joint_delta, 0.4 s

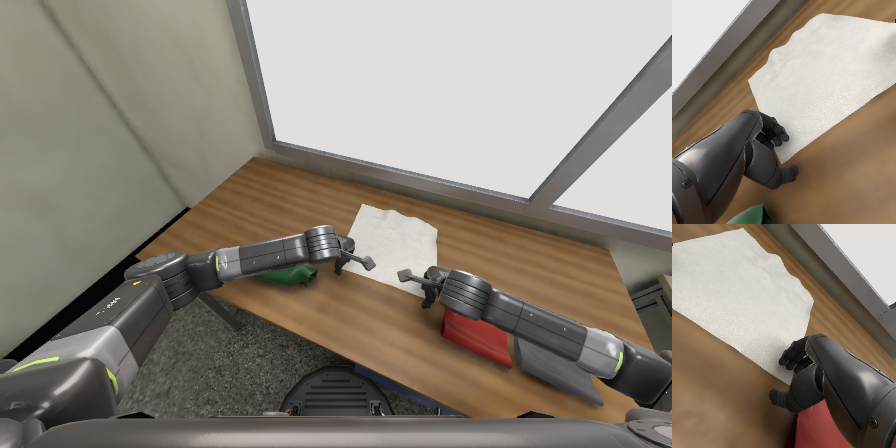R joints 20 57 -52 133 17 -89 83, 325 -246 858, -9 4 -100, 93 -36 -10, 40, tips 15 19 124, 21 74 125, 4 74 125, -12 74 122, -27 77 109. L joints 54 21 -80 103 30 -74 56, 421 -22 857, -8 4 -100, -90 42 9, 39, tips 15 -20 124, 21 -74 125, 4 -74 125, -12 -74 121, -28 -76 109. Torso joints 356. Base. Head 0 49. Camera 72 -2 1445, 66 0 -76, 0 -100 0

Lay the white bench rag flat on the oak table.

R528476503464519509463501t500500500i500500500m500501500r500500500l500500500 L503502510475511508493501t500500500i501499500m500499500r500500500l500500500 B487505484
